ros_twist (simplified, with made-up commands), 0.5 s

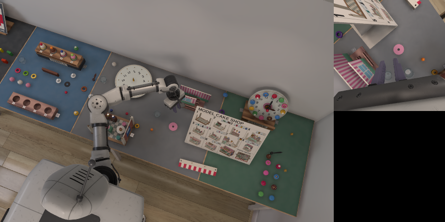R 757 -167 167, -14 -26 -96, -90 43 2, 21. Base. Camera 185 -263 1643, 34 9 -94, 34 -94 3

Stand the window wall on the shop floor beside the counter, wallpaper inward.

twist: {linear: {x: 0.154, y: -0.017, z: -0.020}, angular: {x: 0.05, y: -0.03, z: 0.64}}
gripper: {position: 0.021}
cmd_vel: {linear: {x: 0.000, y: -0.001}, angular: {z: 0.000}}
